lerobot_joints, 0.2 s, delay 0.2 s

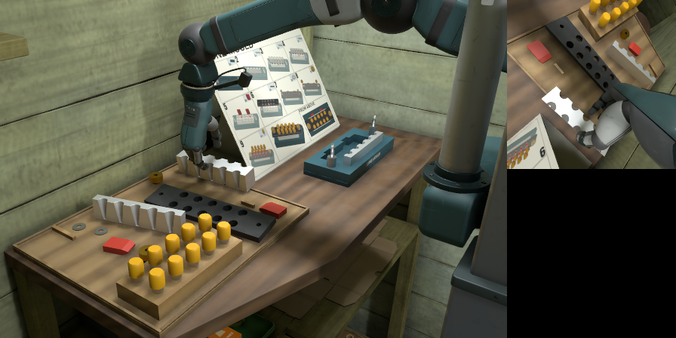R joints -98 65 48 62 -89, 5 668 79, 59 14 -80, -80 -4 -60, 23, tips 15 20 124, 15 74 125, 7 44 74. Torso joints 624. Base. Camera -727 42 515, 73 52 -44, 58 -81 1
{"j1.pos": -97.6, "j2.pos": 65.0, "j3.pos": 47.8, "j4.pos": 62.2, "j5.pos": -88.9, "grip.pos": 24, "thumb_x.pos": 14.9, "thumb_y.pos": 20.2, "thumb_z.pos": 123.9, "index_x.pos": 15.3, "index_y.pos": 73.7, "index_z.pos": 125.4, "middle_x.pos": 6.5, "middle_y.pos": 43.5, "middle_z.pos": 74.0, "t1.pos": 623.7, "forward.pos": 0.0, "left.pos": 0.0, "turn_left.pos": 0.0}

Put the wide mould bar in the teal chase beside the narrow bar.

{"j1.pos": -97.1, "j2.pos": 67.0, "j3.pos": 48.3, "j4.pos": 59.6, "j5.pos": -89.4, "grip.pos": 25, "thumb_x.pos": 14.9, "thumb_y.pos": 20.2, "thumb_z.pos": 123.9, "index_x.pos": 15.4, "index_y.pos": 73.2, "index_z.pos": 125.9, "middle_x.pos": 6.5, "middle_y.pos": 43.5, "middle_z.pos": 73.7, "t1.pos": 623.7, "forward.pos": 0.0, "left.pos": 0.0, "turn_left.pos": 0.0}
